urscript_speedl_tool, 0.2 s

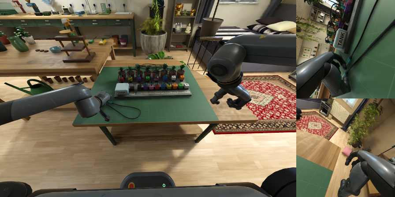R 329 335 270, 0 100 -1, 98 0 -18, 28, tips 17 16 108, 27 77 109, 6 44 75, -13 40 67. L -277 468 393, -45 84 31, -35 15 -93, 10, tips 16 -29 107, 26 -66 109, 6 -44 74, -13 -40 66. Base. Head -1 47. Camera 472, 0 74 68, 100 0 0

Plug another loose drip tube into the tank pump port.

speedl(in_tool([0.000, 0.000, 0.000, 0.00, 0.00, 0.00]), a=5) # right
rq_move(181) # right
set_thumb([0.000, 0.000, 0.000]) # right
set_index([0.000, 0.000, 0.000]) # right
set_middle([0.000, 0.000, 0.000]) # right
set_ring([0.000, 0.000, 0.000]) # right
speedl(in_tool([-0.005, 0.000, 0.006, 0.00, 0.00, 0.00]), a=5) # left
rq_move(255) # left
set_thumb([0.006, -0.040, -0.015]) # left
set_index([-0.005, 0.041, -0.019]) # left
set_middle([0.000, 0.001, -0.014]) # left
set_ring([0.001, 0.001, -0.016]) # left
set_base([0.000, 0.000, 0.00])
set_head([0.00, 0.00])
